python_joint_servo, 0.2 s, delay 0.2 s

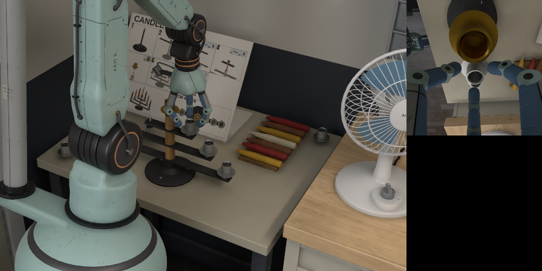R joints 5 -12 137 -1 43 28, 267 -31 191, 2 -3 -100, 85 -53 4, 43, tips 0 -29 147, 26 15 147, -26 14 146. Torso joints 222. Base. Camera -917 -707 1039, 74 39 -55, 49 -87 2
arm.servo_j([0.084, -0.201, 2.391, -0.023, 0.753, 0.494])
arm.gripper.move(0.043)
arm.move_thumb(0.000, -0.029, 0.147)
arm.move_index(0.026, 0.015, 0.147)
arm.move_middle(-0.026, 0.014, 0.146)
torso.move(0.222)
base.move(0.000, 0.000, 0.000)

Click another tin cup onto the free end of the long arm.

arm.servo_j([0.178, -0.111, 2.185, -0.001, 0.874, 0.232])
arm.move_index(0.026, 0.014, 0.147)
arm.move_middle(-0.026, 0.015, 0.146)
